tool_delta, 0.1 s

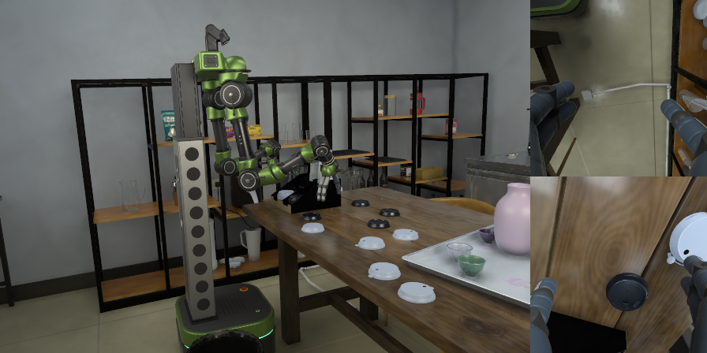R 273 391 1727, 0 100 0, -67 0 -75, 126, tips 0 -74 145, 12 73 147, -12 73 147. L 26 450 2467, 0 100 0, -15 0 99, 88, tips 0 53 146, 12 -52 147, -12 -52 147. Base. Camera 1276, -1 17 99, 100 5 0

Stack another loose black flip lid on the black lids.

R500500526t500500500i500501500m500500500 L500500525500500500501t500500500i500500500m500500500 B500500500
